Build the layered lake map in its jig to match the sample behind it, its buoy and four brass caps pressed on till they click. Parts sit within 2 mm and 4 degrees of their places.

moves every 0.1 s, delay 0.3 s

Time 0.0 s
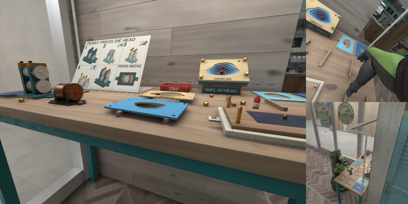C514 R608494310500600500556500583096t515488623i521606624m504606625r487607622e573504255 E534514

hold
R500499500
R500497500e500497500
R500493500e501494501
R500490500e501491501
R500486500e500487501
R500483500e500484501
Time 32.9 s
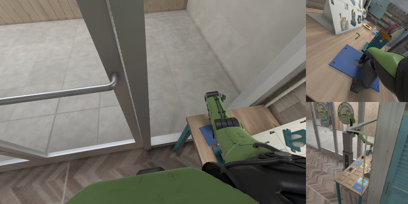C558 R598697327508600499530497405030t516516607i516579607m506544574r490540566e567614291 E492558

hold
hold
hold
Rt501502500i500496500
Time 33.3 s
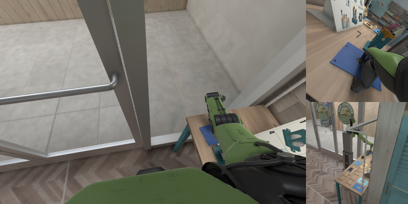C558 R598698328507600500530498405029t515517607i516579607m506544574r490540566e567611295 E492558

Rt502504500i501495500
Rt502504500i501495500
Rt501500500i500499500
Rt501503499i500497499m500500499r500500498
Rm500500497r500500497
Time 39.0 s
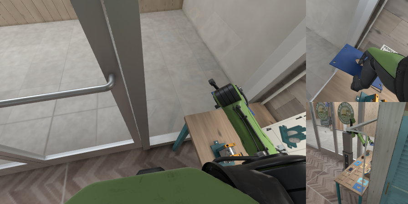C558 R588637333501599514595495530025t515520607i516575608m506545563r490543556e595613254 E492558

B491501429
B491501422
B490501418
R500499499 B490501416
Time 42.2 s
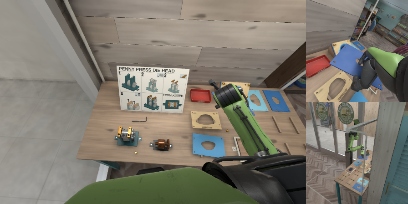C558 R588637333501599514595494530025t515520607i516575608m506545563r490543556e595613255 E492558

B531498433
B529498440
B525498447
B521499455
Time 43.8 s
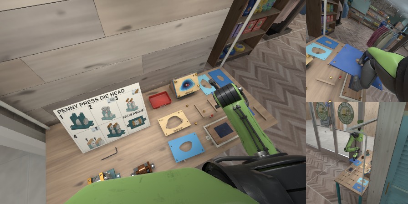C558 R588637333501599514595495530025t515520607i516575608m506545563r490543556e595614255 E492558

R504505500500504501500
R508510501499508501500
R511514501499512502500
R514517500499515502500
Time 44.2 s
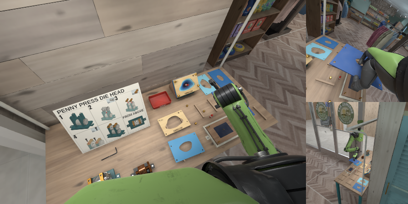C558 R588637333501599514595495530025t515520607i516575608m506545563r490543556e595613255 E492558

R515519499499517502500
R516520499499518502500
R516521498499518502500
R515521498499518502500
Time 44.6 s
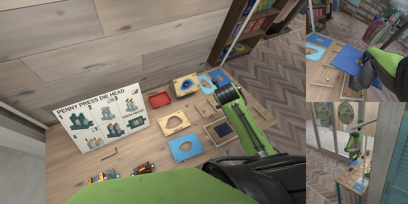C558 R593643334500599513599498514025t515520607i516575608m506545563r490543556e593614256 E492558

R514521499500518501500
R514520499500518501500
R513520498500518501500
R511519497499518500500
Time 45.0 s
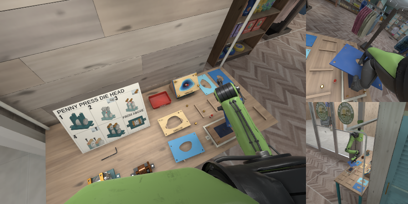C558 R599652333500599511599501487025t515520607i516575608m506545563r490543556e590616259 E492558

R510518498500518500500
R509518498500518500500
R507518498499518500500
R506517498499518499500
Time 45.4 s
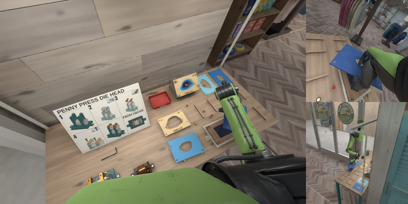C558 R604661332502599510592502461025t515520607i516575608m506545563r490543556e587617264 E492558

R505517498499518499500
R504517498499518499500
R503516498499518498500
R502516498499518498500
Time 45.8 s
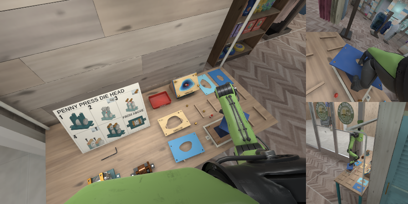C558 R608669332504600509578502438025t515520607i516575608m506545563r490543556e583617270 E492558

R501516498499518498500
R500514497499516497500
R499511497499514497500
R499507497499510498500
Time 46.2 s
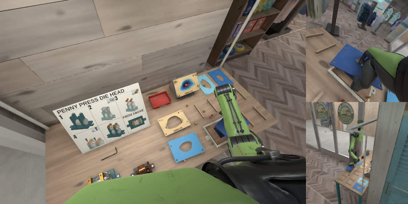C558 R609677331508600506559500419025t515520607i516575608m506545563r490543556e579617277 E492558

R499504498499506499500
hold
hold
hold
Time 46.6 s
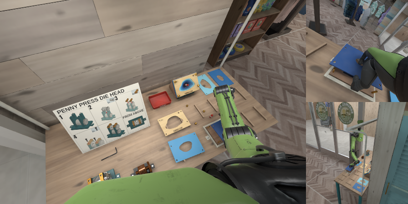C558 R609682330512599502542497409025t515520607i516575608m506545563r490543556e576615284 E492558

R498503501501500500500
R495506502
R493508503501500501500
R494507503501500501500
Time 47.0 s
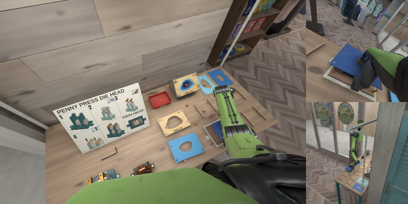C558 R609682330513599502539496408025t515520607i516575608m506545563r490543556e575614285 E492558

R496504502
R498502500501500500500
R499500500
hold
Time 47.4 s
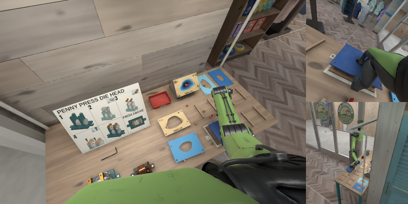C558 R607686331511599503539499408025t515520607i516575608m506545563r490543556e574615286 E492558

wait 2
R500500500
R501501500500501500500
R501502500
R500503500
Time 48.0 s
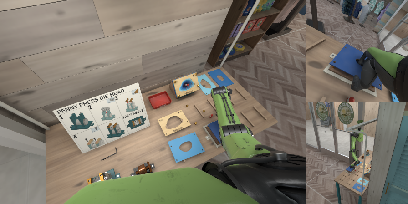C558 R606686331512599504539499408025t515520607i516575608m506545563r490543556e574615285 E492558

R499503500
R499502500
R500501500500500500500
hold
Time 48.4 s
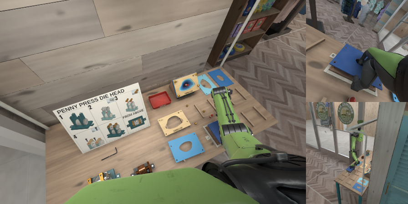C558 R607687331511599504538499408025t515520607i516575608m506545563r490543556e573615286 E492558

hold
R500501499
R500502499
R500505499501500500500
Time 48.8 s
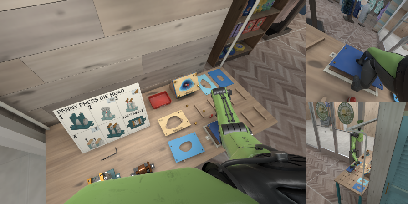C558 R607687331511599504538500408025t515520607i516575608m506545563r490543556e573614287 E492558

R500507500
R499509499502500500500
R499508500
R500507499501500500500
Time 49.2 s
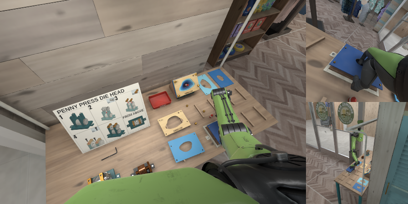C558 R607689331511599505538501408025t515520607i516575608m506545563r490543556e573615287 E492558

R500505500501500500500t500507498i501493497m500500499
Rt500502499i500498499m500500499
Rt500499500i500501500m500500501
Rt500498500i500502500m500500501
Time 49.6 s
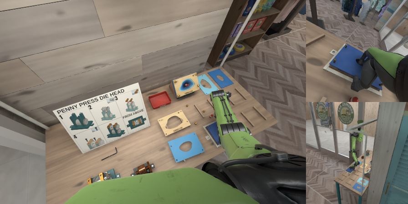C558 R607692331511599507538502408025t515520607i516575608m506545563r490543556e572615287 E492558

Rt499496502i499504500
Rt500496502i499504502m500499503r500499503
Ri499503501m500500506r500498506
Ri500502501m500499506
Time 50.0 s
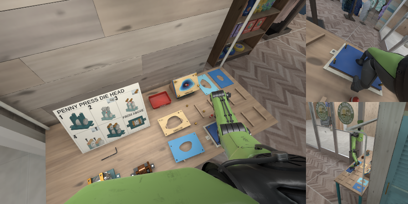C558 R607693331511599508538503408027t515518607i516576608m506545564r490543556e572615287 E492558

Ri500502501r500499503
hold
R500501500i499502501
hold
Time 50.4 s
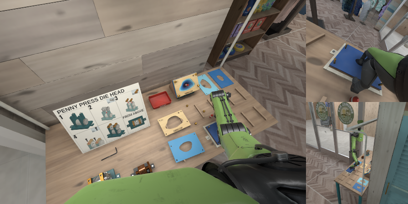C558 R607693331511599507538503408031t515515609i516578609m506544570r490541562e572615287 E492558

Ri499503501
hold
R500498500
R500494500500500499500
R500485500499500498500
R499478500499500498500i500500499m500500501r500500502
R499477501499500498500i500499499m500500503r500499503
R500481500
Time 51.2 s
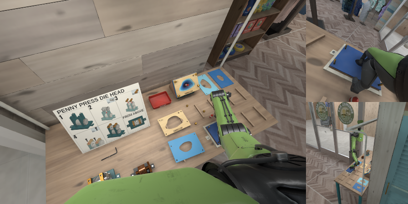C558 R607691331512599507538502408032t515515609i515581610m506543570r490541562e572615286 E492558

R500489500499499499500i500499500m500500502r500500502
Rm500500501r500500501
Rr500500501
Rm500500501
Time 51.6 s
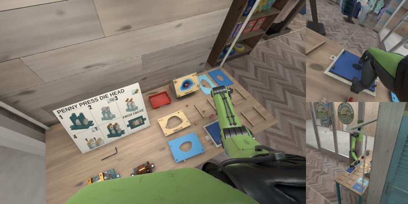C558 R607683331514599506538500408032t515515609i515580609m506543573r490540565e575616283 E492558

R499499501500500500500i500499500
R498495505501498500500t501503499i501496499m500500499r500500499
R495490510503496501500t501500499i500499500m500501500r500500501
R491482517507491501500t500503499i500497499m500500499r500500499
R487474523510487501500t500499499i500501499m500500501r500500501
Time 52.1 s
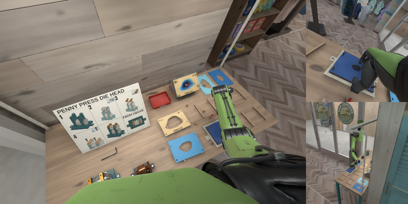C558 R607682331514599506539499408031t515515609i515579609m506543574r490540566e575616283 E492558

R485469525511485501500
R484467525511484501500
R483467523511484501500
R482466523511485501500
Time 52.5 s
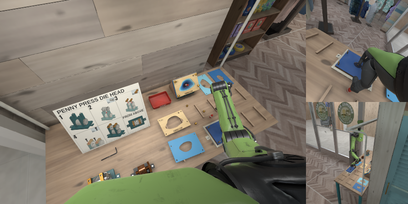C558 R603674338512598516550508414028t515517608i516576608m506543574r490540566e576617280 E492558

R481465521511485501500
R480464520511485500500
R479464518511485500500
R478463518512485500500
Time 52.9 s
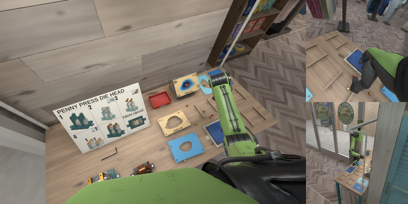C558 R596660349504594534568522430030t516515607i516578608m506543574r490540566e577618278 E492558

R478462517512485499500
R477462516512485499500
R476462515512485499500
R476463514511485499500
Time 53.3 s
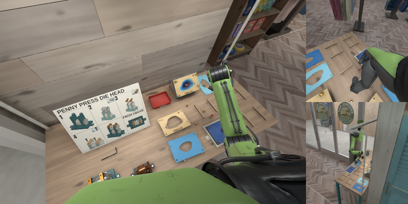C558 R588646356497588547580531448030t516515607i516578608m506543574r490540566e577618277 E492558

R476462514512485498500
R476463513512486498500
R481472509509489499500
R487483505505493499500
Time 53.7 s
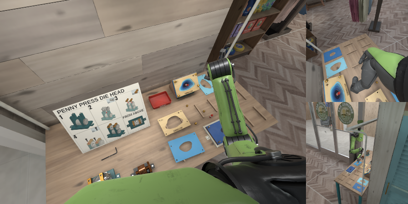C558 R578629363486579560589536473030t516515607i516578608m506543574r490540566e576618279 E492558

R494492503
R498497501501499500500
hold
hold
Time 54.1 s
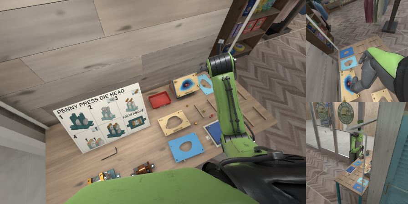C558 R569615368476570567593536496030t516515607i516578608m506543574r490540566e574617281 E492558

R500500500
B500500504
B499500510
B498500517
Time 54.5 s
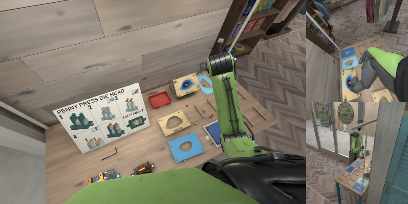C558 R568614368475570568593536497030t516515607i516578608m506543574r490540566e574617281 E492558

B498500524
R499500500 B497500531
B497500538
B496500544
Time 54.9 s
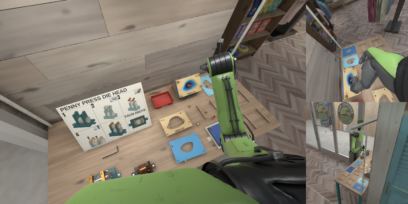C558 R568614368475570568593536497030t516515607i516578608m506543574r490540566e574617280 E492558

R499499500 B496500550
B495500556
B494500561
R499500500 B494500566
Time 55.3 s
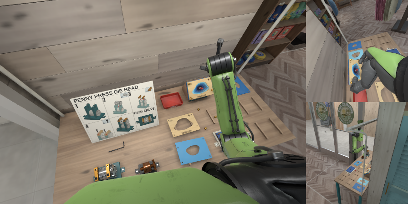C558 R568614369475570567593536497030t516515607i516578608m506543574r490540566e575617280 E492558

B494500570
B494500575
R499500501500500500500 B493499578
B492499581
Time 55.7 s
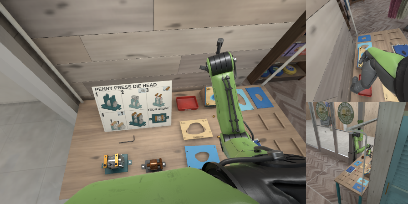C558 R568614369475569567593536497030t516515607i516578608m506543574r490540566e575617280 E492558

B492499582
B493499584
B493499586
B492499587
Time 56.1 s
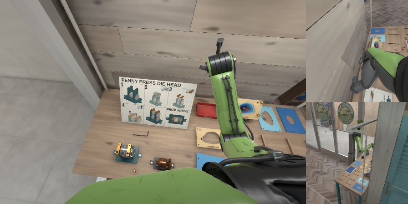C558 R568614369475570567593537497030t516515607i516578608m506543574r490540566e575617279 E492558

B492499587
B492499585
B493499584
B493499583
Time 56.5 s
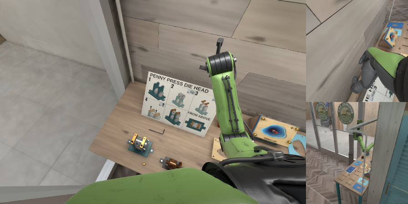C558 R568614369475570567593536497030t516515607i516578608m506543574r490540566e575617279 E492558

B493499581
B493499578
B493499574
B494499570
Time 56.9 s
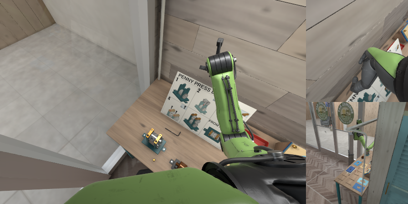C558 R568614369475570567593536497030t516515607i516578608m506543574r490540566e575617280 E492558

B494499566
B495499561
R500500500 B495499556
B496499549
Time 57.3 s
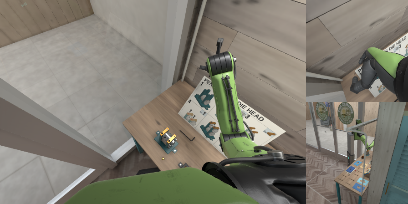C558 R568614369475570567593536497030t516515607i516578608m506543574r490540566e575617280 E492558

R500500499 B496500544
B497500538
B498500532
B498500525
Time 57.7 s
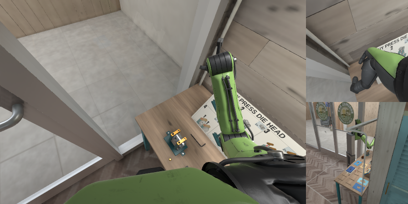C558 R568614369475570567593536497030t516515607i516578608m506543574r490540566e574617281 E492558

B498500517
R501500499 B499500510
B499500505
B492500507
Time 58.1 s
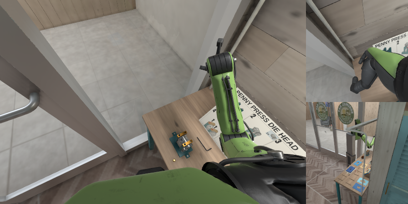C558 R568614368475570567593536497030t516515607i516578608m506543574r490540566e574617281 E492558

B481499515
B469499523
R499497496 B458499529
B448498535
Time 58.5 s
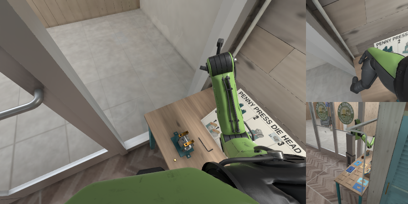C558 R568615368475570567593536497030t516515607i516578608m506543574r490540566e574617280 E492558

R500498497 B441498543
B436497547
B434497550
B434497551
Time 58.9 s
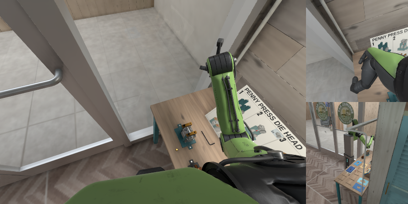C558 R568614369475570567593536497030t516515607i516578608m506543574r490540566e575617283 E492558

B437497548
B441497546
B448498540
B457498532
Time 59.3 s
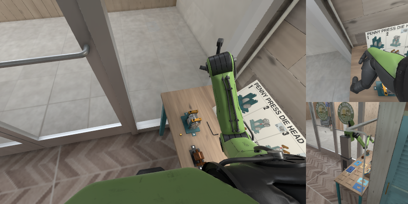C558 R568614369475569568593536497030t516515607i516578608m506543574r490540566e575617283 E492558

B468499524
B480499515
R500502503 B491500505
B495500496
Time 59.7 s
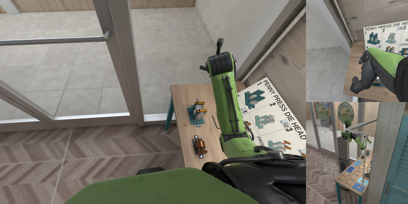C558 R568614369475569568593536497030t516515607i516578608m506543574r490540566e574617283 E492558

B493500487
B486500476
R501498496 B479500464
B473501452
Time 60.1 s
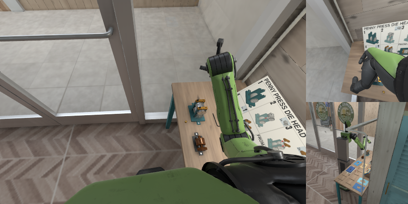C558 R568615368475570567593536497030t516515607i516578608m506543574r490540566e574617281 E492558

R502498496501501500500 B468501442
B463502434
R500500499500500500500 B459503426
B456503420
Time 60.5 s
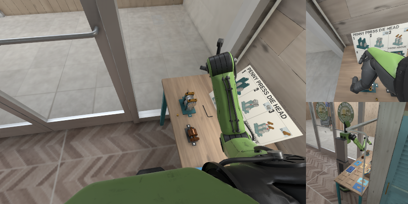C558 R568614368476570568593536496030t516515607i516578608m506543574r490540566e573617284 E492558

B454504418
B452504416
B451504415
R499499500 B452504416
